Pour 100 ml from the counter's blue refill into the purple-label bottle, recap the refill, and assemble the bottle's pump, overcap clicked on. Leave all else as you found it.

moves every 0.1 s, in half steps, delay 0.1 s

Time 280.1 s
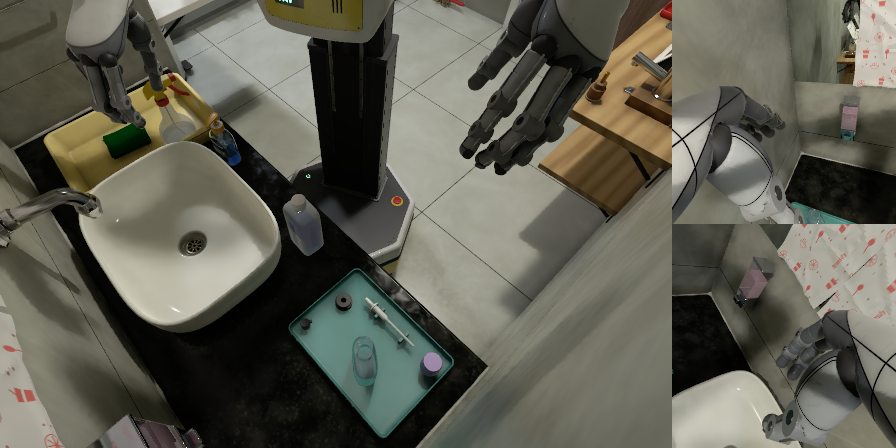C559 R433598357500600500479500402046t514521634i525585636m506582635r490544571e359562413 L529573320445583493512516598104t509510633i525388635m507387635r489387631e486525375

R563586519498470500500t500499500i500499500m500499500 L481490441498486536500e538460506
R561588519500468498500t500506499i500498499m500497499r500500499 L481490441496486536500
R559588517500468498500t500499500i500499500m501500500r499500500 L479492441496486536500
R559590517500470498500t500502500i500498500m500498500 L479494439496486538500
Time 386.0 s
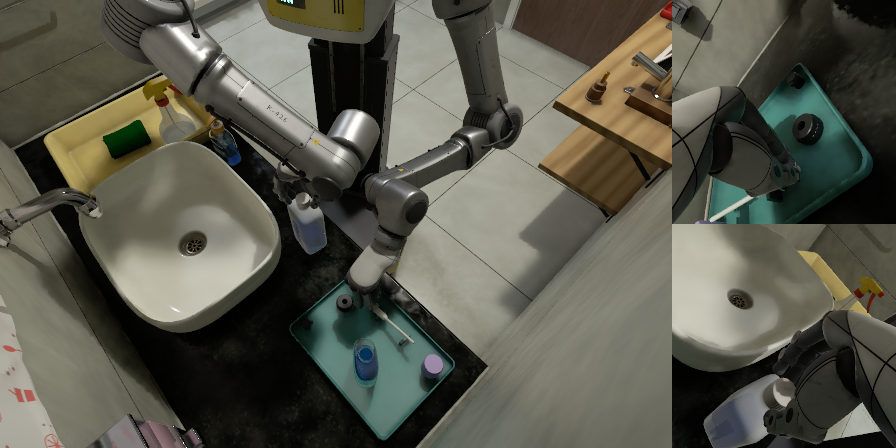C559 R473674368500600500408500539038t514524634i526577635m507578636r489544571e431577380 L506709327511596474573510568000t517457635i518444636m507453580r489457571e580673418

L500514504t504470485i507532483m500500496r500500497
L500518504t503475489i505526487m500500497r500500497
L502520502t502481492i504521491m500500497r500500497
L502520502t501486495i503515494r500499498
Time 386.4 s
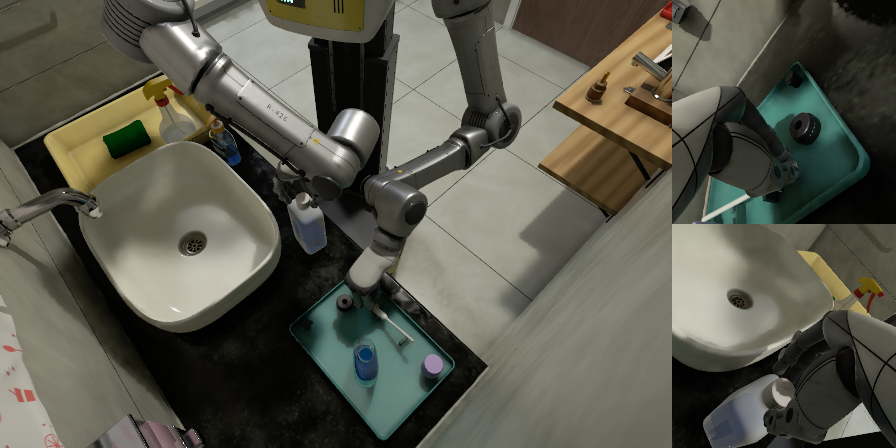C559 R473673368500600500408500539038t514524634i526577635m507578636r489544571e431578380 L506710327511596473573511568000t518455634i518445635m507453575r489457567e579673419

Lt501492498i502510497m500499499
Lt501493498i501509497m500500501r500499501
Lt501493498m500500502r500500502
Lt501492497
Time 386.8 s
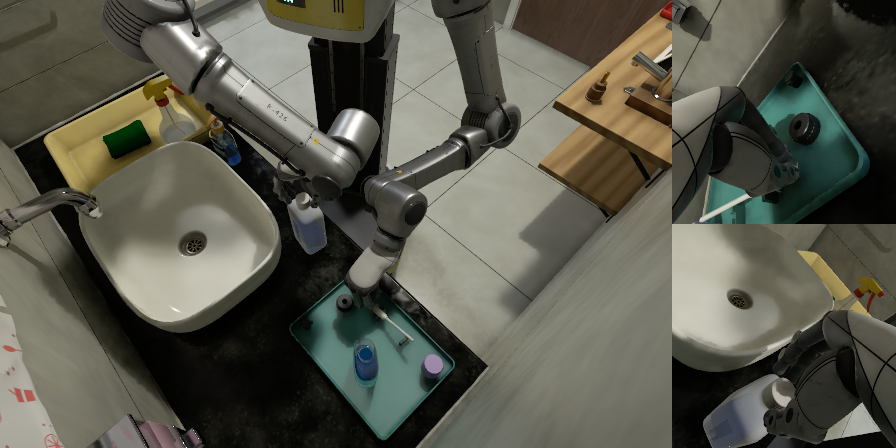C559 R473674368500600500408500539038t514524634i526577635m507578636r489544571e431578380 L506711327511596473573511568000t517456635i519446635m507453574r489455566e579673419

Lt501494498i501506498
L504514502t500498500i500502500m500500499r500500499
L504508502t500500501i500499500
L504504502t500501500i500499500
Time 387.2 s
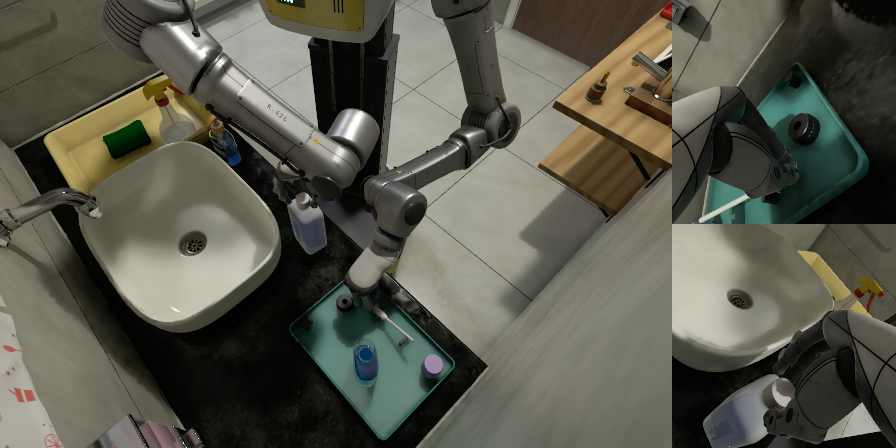C559 R473674368500600500408500539038t514524634i526577635m507578636r489544571e431578380 L506710327511596473573511567000t517457635i518446635m507453575r489456567e579673419

L504500502
Lt500502499i500499500
L504502500t499504500i500497501
L506504496t499508500i499492500m500500502r500500502
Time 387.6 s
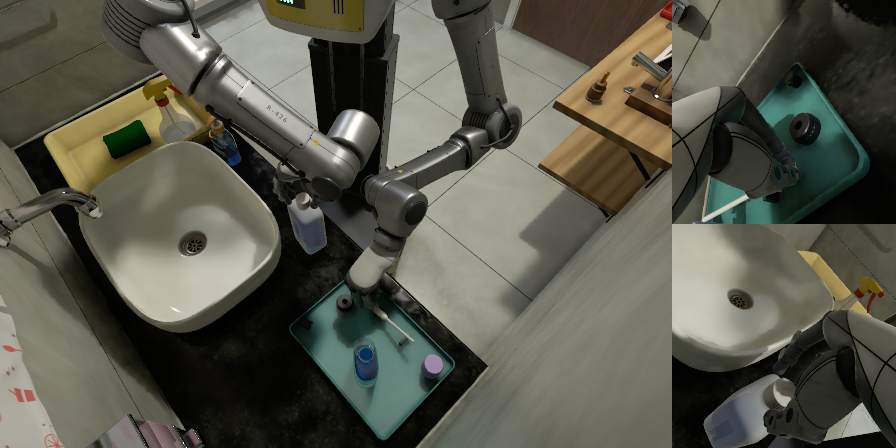C559 R473674368500600500408500539038t514524634i526577635m507578636r489544571e431578380 L506710327511596474573510568000t517458634i518443636m507453574r489456566e580673419

L510506495t499510500i499489499m500500504r500501503
L508506494t499505500i499491498m500500504r500501504
L506502494t500501500i499495499
Li499500500m499500502r500500502
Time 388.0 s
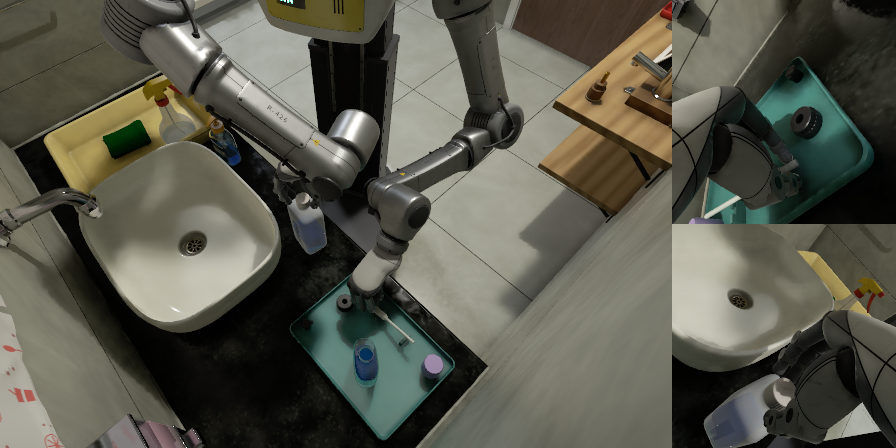C559 R473674368500600500408500539038t514524634i526577635m507578636r489544571e431577380 L508711326511596474573510568006t516465634i517433635m507453578r489457569e580672418

L502502500i500503501
Lr500500501
hold
L500500500t500499500i500502500
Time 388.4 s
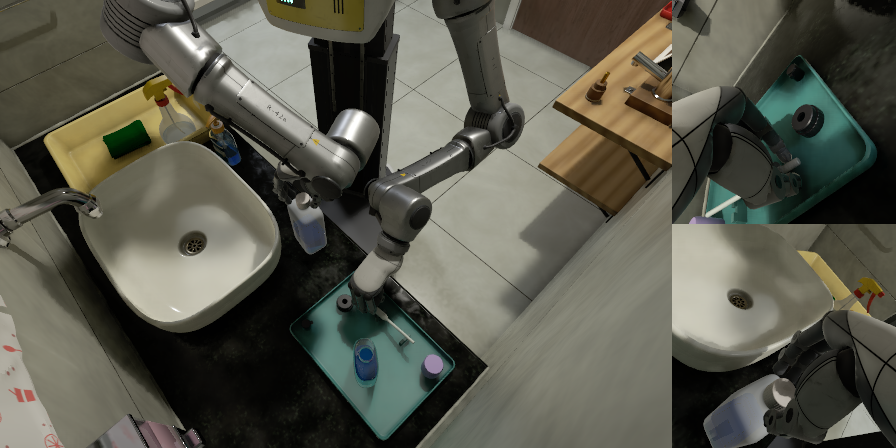C559 R473673368500600500408500539038t514524634i526577635m507578636r489544571e431577380 L508711325511596474573510568005t516464634i517434636m506453580r489457571e581672418

L500490500t500496500i500505500
L500478502i501506500
L491480510t501496500i501506500
L485488515t500496500i500501499
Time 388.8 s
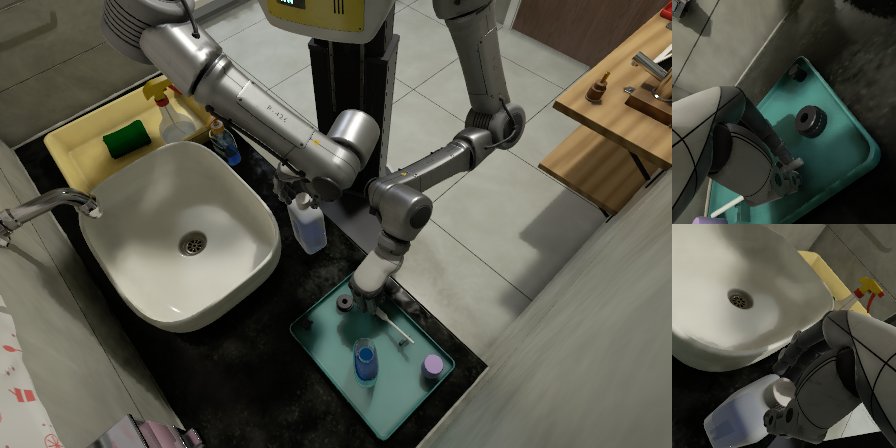C559 R473674368500600500408500539038t514524634i526577635m507578636r489544571e431578380 L508710325511596474573510568000t517462634i517437636m506453580r489457571e581672417

L489496513t501496500
Lt501496500
Lt501496500
Lt500501500
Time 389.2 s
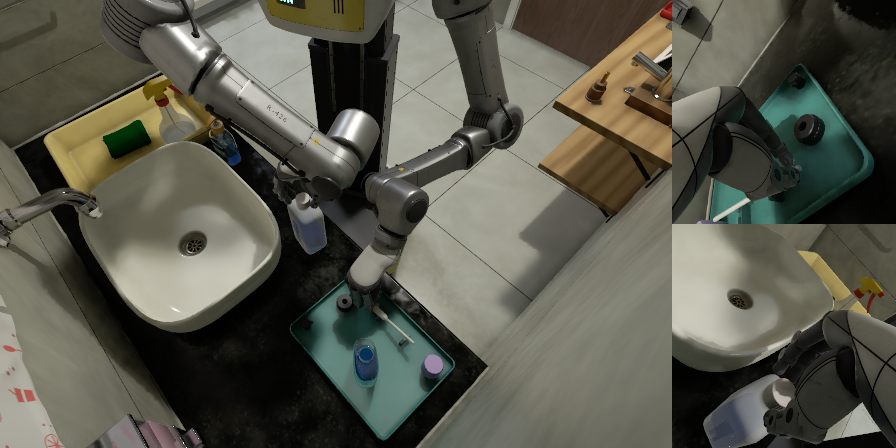C559 R473673368500600500408500539038t514524634i526577635m507578636r489544571e431577380 L506708327511596474573510568000t517457634i517439635m506453580r489457571e580672418

Lt501490496i502511496m500500499r500500499
L498498502t500500501i500500501m500500501r500500501
L498502502t500499501i500501501
L498508502i500501501m500500501r500500501
